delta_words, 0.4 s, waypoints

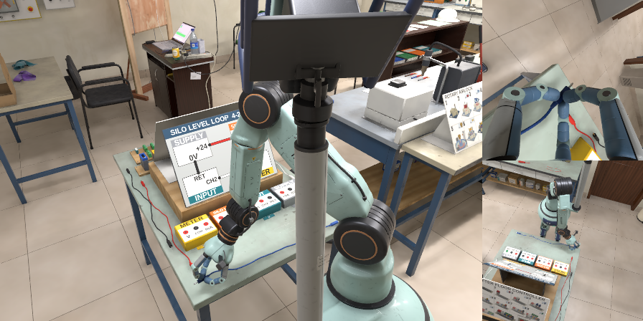R -138 855 668, -51 81 -30, -79 -29 54, 8, tips 0 -14 133, 8 5 131, -11 8 133. Base. Camera 907, -1 54 84, 100 2 0

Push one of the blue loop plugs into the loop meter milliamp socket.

R right 22 up 49 away 72 tipaway 19 ccw 14 tipright 11 close 8t500504497i501500501m504494496 B500500500
